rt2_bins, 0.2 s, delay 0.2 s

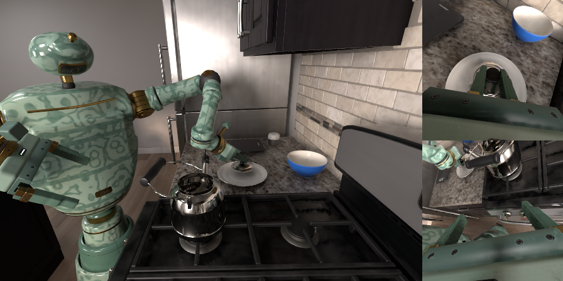R 433 -97 1136, 17 73 -66, 82 -47 -31, 110. L 464 442 995, 25 76 -60, 95 -31 1, 25. Camera 919 -151 1362, -68 64 -36, 70 72 -5

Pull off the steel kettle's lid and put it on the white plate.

0 128 128 128 128 128 128 0 128 128 126 128 128 129 255
